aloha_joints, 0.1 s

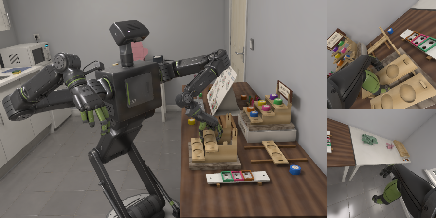R joints 140 84 -104 112 -89 88 -152, 402 -399 334, 0 0 -100, 100 0 0, 67, tips 15 6 124, 24 88 126, 6 88 126, -10 40 66, -21 39 59. L joints 106 24 -118 121 65 -94 142, 429 128 91, 4 2 -100, -73 -68 -4, 49, tips 15 -11 125, 23 -75 125, 6 -75 125, -10 -42 56, -22 -42 51. Torso joints 380. Base. Camera 1131 -757 671, -71 62 -35, 68 73 -7
[1.847, 0.413, -2.066, 2.114, 1.137, -1.637, 2.482, 0.51, 0.015, -0.011, 0.125, 0.023, -0.075, 0.125, 0.006, -0.075, 0.125, -0.010, -0.042, 0.056, -0.022, -0.042, 0.051, 2.450, 1.467, -1.820, 1.959, -1.555, 1.544, -2.649, 0.69, 0.015, 0.006, 0.124, 0.024, 0.088, 0.126, 0.006, 0.088, 0.126, -0.010, 0.040, 0.066, -0.021, 0.039, 0.059, 0.380, 0.000, 0.000, 0.000]

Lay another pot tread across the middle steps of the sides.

[1.840, 0.433, -2.059, 2.105, 1.145, -1.612, 2.458, 0.35, 0.016, -0.033, 0.122, 0.022, -0.063, 0.123, 0.005, -0.064, 0.122, -0.010, -0.042, 0.057, -0.021, -0.041, 0.051, 2.450, 1.468, -1.820, 1.959, -1.556, 1.544, -2.650, 0.69, 0.015, 0.006, 0.124, 0.024, 0.088, 0.126, 0.006, 0.088, 0.126, -0.010, 0.040, 0.065, -0.022, 0.040, 0.059, 0.380, 0.000, 0.000, 0.000]
